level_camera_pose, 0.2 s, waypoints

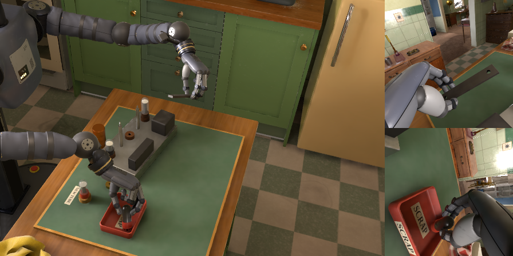R -120 1001 768, 6 86 -51, 99 0 12, 20, tips 14 28 124, 24 63 126, 6 63 125, -11 42 56, -22 41 51. L 53 876 1156, -11 86 -50, -76 26 60, 15, tips 15 -32 124, 24 -62 126, 6 -63 125, -10 -43 55, -22 -42 51. Camera 1073, 4 66 75, 100 -7 0
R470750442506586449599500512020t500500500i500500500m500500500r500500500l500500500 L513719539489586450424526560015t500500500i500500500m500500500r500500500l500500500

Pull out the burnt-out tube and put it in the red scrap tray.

R470753444506586449599500511005t501506499i499496499m500498499r500500501l501499501 L513719539489586450424526560000t503483495i498509497m500507497r500501500
